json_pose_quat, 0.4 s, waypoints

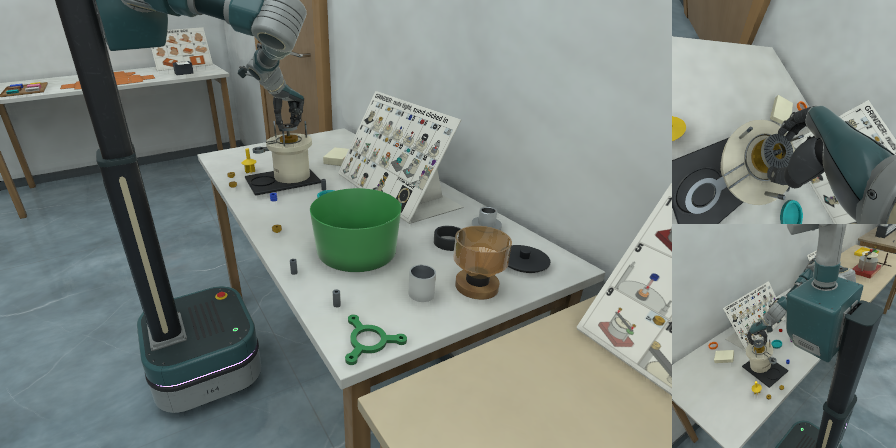R 417 -48 933, 0 -2 -100, 86 51 -1, 51, tips 15 11 124, 24 77 125, 6 76 126, -10 43 56, -22 41 51. Base. Camera -42 -1395 1333, 36 80 -48, 90 -43 -4
{"arm": {"position": [0.417, -0.048, 0.933], "rotation": [0.003, 0.497, 0.868, -0.009], "gripper": 0.051, "thumb": [0.015, 0.011, 0.124], "index": [0.024, 0.077, 0.125], "middle": [0.006, 0.076, 0.126], "ring": [-0.010, 0.043, 0.056], "little": [-0.022, 0.041, 0.051]}, "base": [0.000, 0.000, 0.000]}

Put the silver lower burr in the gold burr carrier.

{"arm": {"position": [0.416, -0.049, 0.910], "rotation": [0.002, 0.497, 0.868, -0.009], "gripper": 0.036, "thumb": [0.015, 0.034, 0.121], "index": [0.023, 0.067, 0.124], "middle": [0.006, 0.062, 0.122], "ring": [-0.010, 0.043, 0.055], "little": [-0.021, 0.041, 0.051]}}
